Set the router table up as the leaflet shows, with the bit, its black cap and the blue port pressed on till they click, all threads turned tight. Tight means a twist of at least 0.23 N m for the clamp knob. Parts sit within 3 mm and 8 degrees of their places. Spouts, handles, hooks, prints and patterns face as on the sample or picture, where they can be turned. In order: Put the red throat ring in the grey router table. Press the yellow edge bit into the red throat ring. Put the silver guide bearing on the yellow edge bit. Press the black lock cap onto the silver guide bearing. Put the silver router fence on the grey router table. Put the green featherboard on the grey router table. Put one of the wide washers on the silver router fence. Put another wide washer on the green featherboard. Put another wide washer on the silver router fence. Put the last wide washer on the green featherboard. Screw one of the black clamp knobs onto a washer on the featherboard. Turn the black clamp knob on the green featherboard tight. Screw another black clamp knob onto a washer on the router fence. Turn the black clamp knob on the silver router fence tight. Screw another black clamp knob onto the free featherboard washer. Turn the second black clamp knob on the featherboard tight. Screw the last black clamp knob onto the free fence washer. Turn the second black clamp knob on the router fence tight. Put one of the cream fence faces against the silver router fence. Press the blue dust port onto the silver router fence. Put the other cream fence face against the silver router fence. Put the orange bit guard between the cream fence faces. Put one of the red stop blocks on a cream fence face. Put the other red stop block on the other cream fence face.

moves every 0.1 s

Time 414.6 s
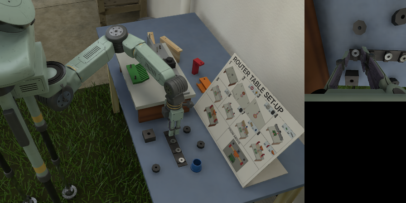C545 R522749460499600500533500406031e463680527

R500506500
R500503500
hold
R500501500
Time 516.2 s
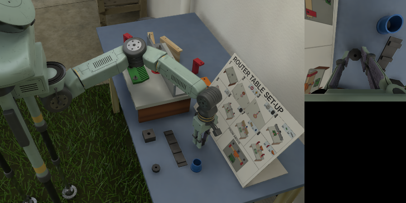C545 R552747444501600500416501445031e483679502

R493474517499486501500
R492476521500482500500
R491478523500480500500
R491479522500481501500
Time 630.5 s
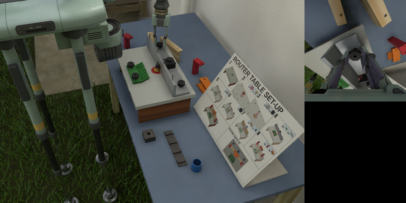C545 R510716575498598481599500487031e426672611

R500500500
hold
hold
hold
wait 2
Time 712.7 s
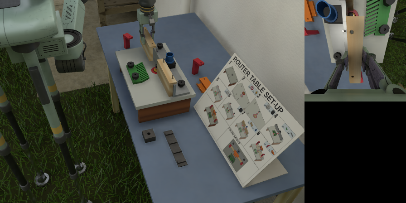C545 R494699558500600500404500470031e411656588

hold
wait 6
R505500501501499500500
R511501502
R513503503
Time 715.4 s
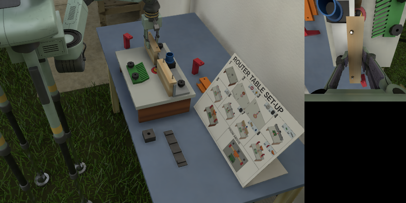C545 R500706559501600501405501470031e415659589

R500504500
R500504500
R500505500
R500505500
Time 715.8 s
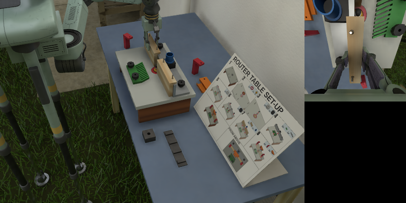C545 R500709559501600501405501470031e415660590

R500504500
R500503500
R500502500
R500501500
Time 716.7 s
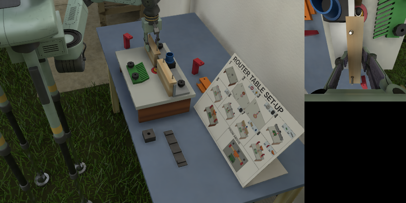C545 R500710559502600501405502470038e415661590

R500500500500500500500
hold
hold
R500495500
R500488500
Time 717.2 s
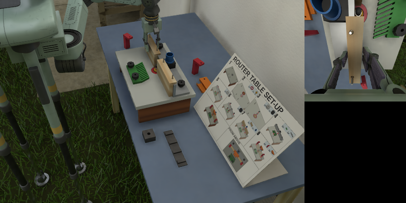C545 R500709559501600501405502470042e415660590

R501478500
R505472501500500500540
R520476502500500501540
R536484504500500501540
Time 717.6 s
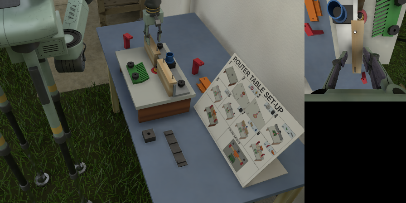C545 R503699559501600501405502470047e419656588

R548495503500500500536
R550504501
R550512497500499500500
R550518493
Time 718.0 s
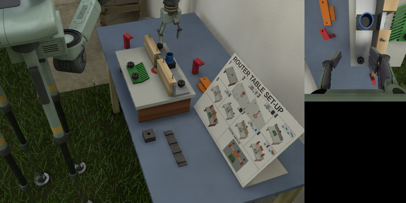C545 R523700560500600500405500469081e438656584

R548524490
R544527488
R542530485
R540533482
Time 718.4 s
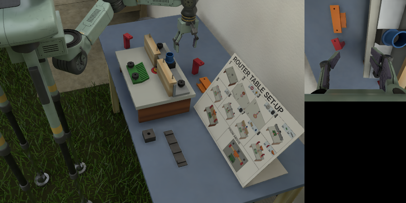C545 R543710555500600500405500469083e457661578

R537536480
R533537479
R531538479
R528537479
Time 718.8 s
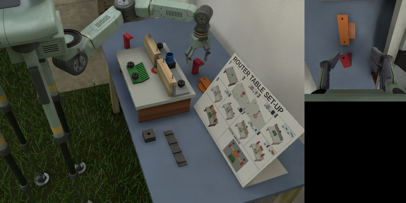C545 R557725546500600500405500469083e471669571

R524534480
R520531482
R515528485
R511524488500499500500
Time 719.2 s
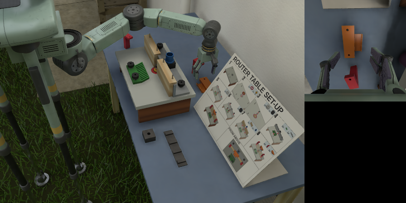C545 R565737539500600501405500469083e480677565

R508519492
R505514495
R502509499
R501505499
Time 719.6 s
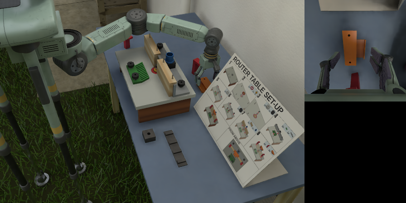C545 R568745536499600500405500468083e482680562

R500503499
hold
R500500500499500500500
hold
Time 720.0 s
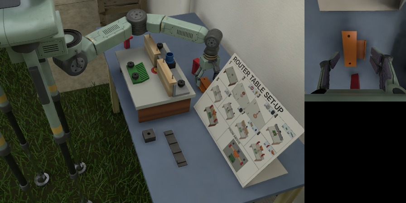C545 R568746536500600500405500468083e482681563

hold
hold
R501505501
R502510501
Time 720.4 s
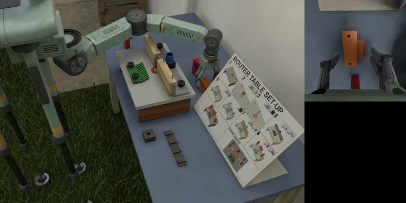C545 R569747536500600500405500468083e482681563

R502514500
R501515500
R500514500
R500511500
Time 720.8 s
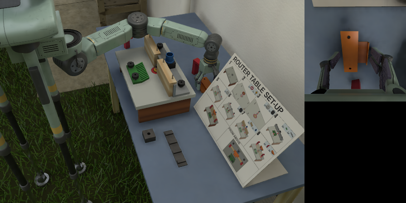C545 R569752536500600500405500468083e483684562

R500507500
R500503500
hold
R500500500501500500481
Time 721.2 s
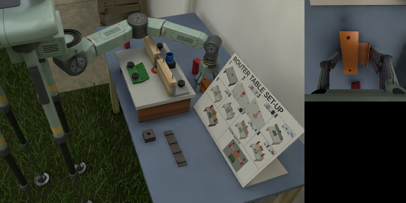C545 R569754536500600500405500468083e483685562

hold
hold
hold
hold
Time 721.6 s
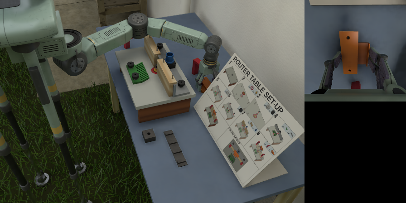C545 R569754536500600500405500468070e483685562

hold
hold
R500500500500500500490
hold
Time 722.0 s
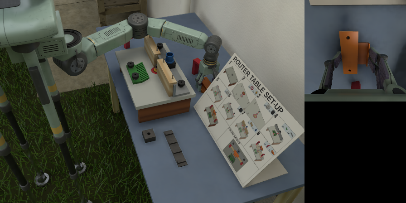C545 R569754536500600500405500468070e483685562

hold
hold
hold
R500494500
R500486500
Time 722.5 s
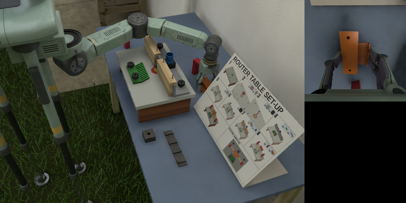C545 R569753536500600500405500468070e483684562

R500474500
R500464500
R500453500
R499447500
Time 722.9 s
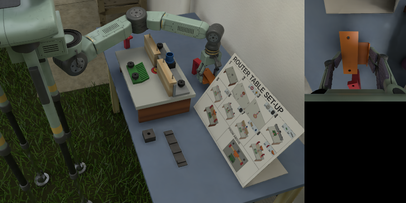C545 R569739536500600501405500468070e482677562

R491445499
R481448499
R472452499
R464456498499500500500
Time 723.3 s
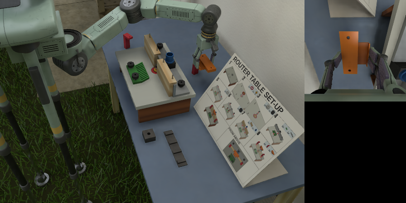C545 R560715536501600501405501468070e477666564

R460459498
R458460498
R455466498500501501500
R451471498
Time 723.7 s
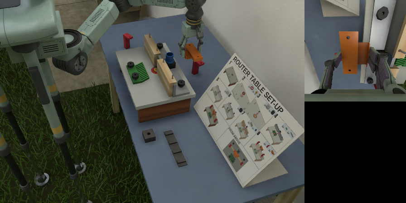C545 R542699534501600501405501469070e463656572

R448478498
R447484497
R449489497
R454493498499501501500
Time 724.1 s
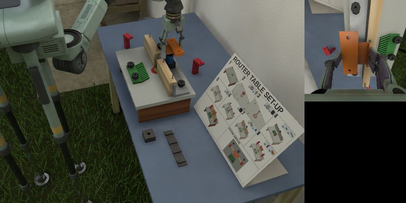C545 R520692533501600501405501469070e446651579

R461497498
R468500498
R476503498
R483506499
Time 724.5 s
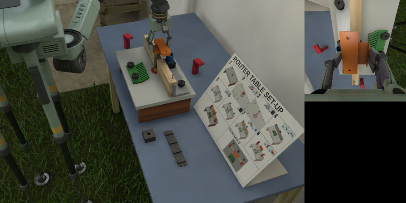C545 R507693533501600500405501470070e435651583

R491507500
R496505500
hold
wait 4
R500501500
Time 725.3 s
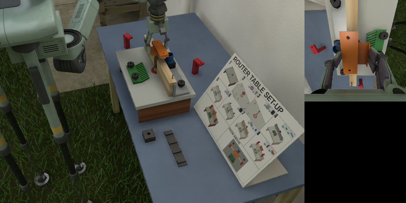C545 R506694533500600500405500470070e433652584

R500503500501500501500
R500505500501500502500
R500505500
R500505500
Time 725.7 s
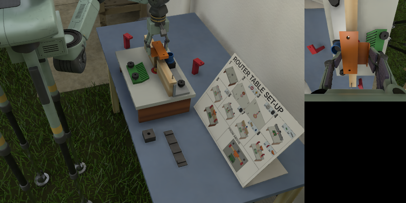C545 R506696533498600501405499470070e434652584

R500505500
R500505500
R500505500
R500505500e498498499
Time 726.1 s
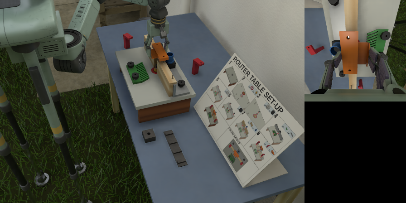C545 R506699533499600501405499470070e434653584

R500505500e498498499
R500505500e500502501
R500505500e500503502
R500505500
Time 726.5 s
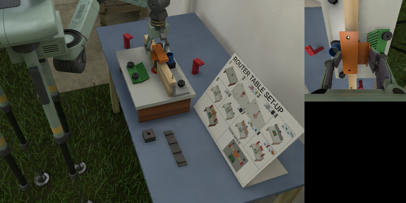C545 R506701533499600501405499470070e434653584

R499505500
R500504500
R500503500
hold
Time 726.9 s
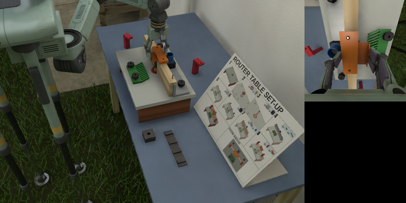C545 R506703533499600501405499470070e434654585

hold
hold
R500500500500500500510
hold
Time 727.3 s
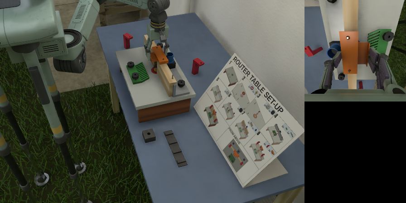C545 R505703533499600500405499470073e434654585

hold
hold
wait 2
R500495500
R501489500
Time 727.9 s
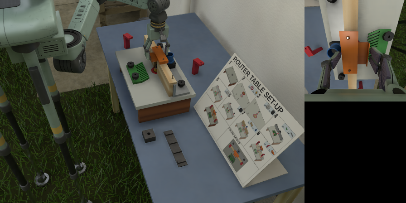C545 R505702533499600500405499470080e434654585

R504481502
R509476505500498500462
R523481512500496500500
R536491520500495500500
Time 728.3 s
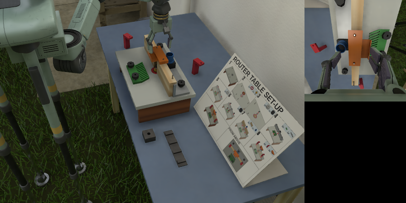C545 R509694534499600500405499468079e436651582

R543501524500494500500
R546506525501493500500
R545510525501493499500
R545515525501493499500
